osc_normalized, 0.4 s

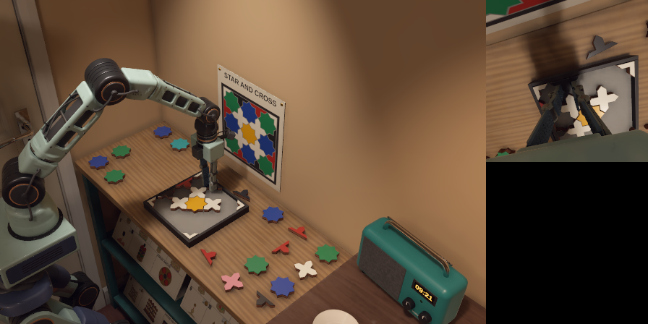R 561 -117 41, 1 0 -100, 0 -100 0, 23. Base. Camera -299 -1237 1241, 52 58 -62, 75 -67 0

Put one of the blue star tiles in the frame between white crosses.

[0.000, 0.000, 0.037, 0.000, 0.000, 0.000, 0.50, 0.000, 0.000, 0.000]
